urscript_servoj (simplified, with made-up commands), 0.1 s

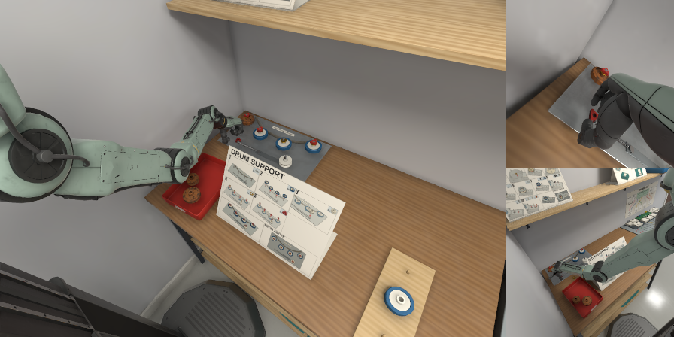R joints -29 33 50 -18 -50 31, 715 316 33, 0 0 -100, 100 9 0, 21, tips 22 29 128, 22 84 130, 8 52 89, -13 49 80. Torso joints 786. Base. Camera 123 -403 855, 45 47 -76, 62 -77 -10
servoj([-0.5046, 0.5805, 0.8672, -0.3150, -0.8684, 0.5453])
rq_move(209)
set_thumb([0.022, 0.029, 0.128])
set_index([0.022, 0.084, 0.130])
set_middle([0.008, 0.052, 0.089])
set_ring([-0.013, 0.049, 0.080])
set_torso([0.786])
set_base([0.000, 0.000, 0.0000])

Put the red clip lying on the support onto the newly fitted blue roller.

servoj([-0.5140, 0.6056, 0.8431, -0.4124, -0.9253, 0.7320])
set_thumb([0.022, 0.028, 0.129])
set_base([0.000, 0.000, -0.0001])
